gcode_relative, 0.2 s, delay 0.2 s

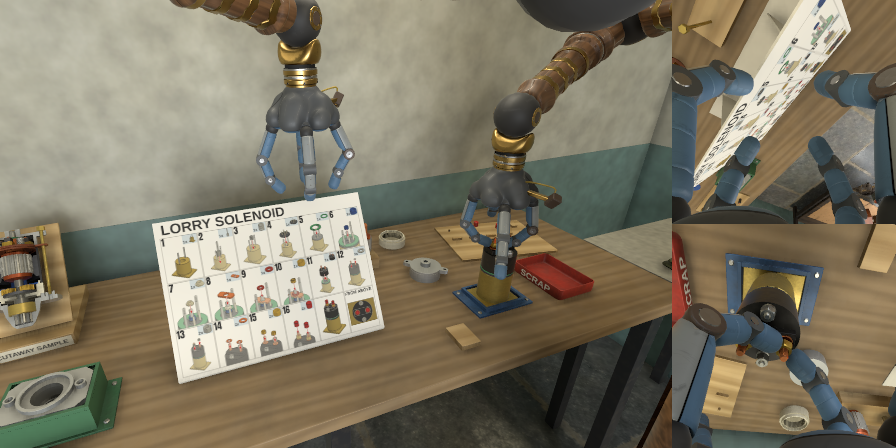R 406 -8 150, 0 0 -100, 58 81 0, 12, tips 0 -16 164, 145 0 158, 1 16 164, -146 0 157. L 504 384 319, 0 0 -100, -17 -99 0, 83, tips 0 51 179, 52 0 179, 0 -51 178, -52 0 179. Base. Camera -191 553 569, 86 -28 -43, -32 -95 -3

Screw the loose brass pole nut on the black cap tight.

T1 G91 G1 X0.3 Y-0.1 Z0.0 A-0.1 B-0.1 C-21.3 S0.0
T1 M100 (thumb) 0.0 3.9 -2.7
T1 M100 (index) -4.6 0.0 3.5
T1 M100 (middle) 0.2 -6.0 -4.6
T1 M100 (ring) 5.1 0.0 3.6
T2 G91 G1 X0.0 Y0.0 Z0.0 A0.0 B0.0 C0.0 S83.3
